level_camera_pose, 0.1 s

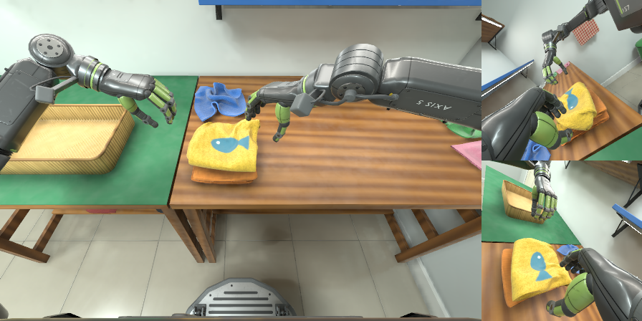R 55 332 374, -19 98 8, -70 -19 69, 70, tips 15 4 124, 21 89 125, 4 90 125, -13 90 121, -27 92 108. L -196 334 395, 37 93 0, -93 37 3, 30, tips 15 -24 125, 21 -70 125, 4 -69 125, -13 -70 121, -27 -72 109. Base. Head 0 52. Camera 491, 0 78 63, 100 0 0
R514583344481598508430481569070t500500500i500500500m500500500r500500500l500500500 L451584349537593500407537503030t500500500i500500500m500500500r500500500l500500500 B500500500 E500500

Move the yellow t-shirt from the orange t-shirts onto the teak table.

R514584345481598507430482570070t500500501r499499500 L451584350537593499407537503030m500499500 B502499500 E501500
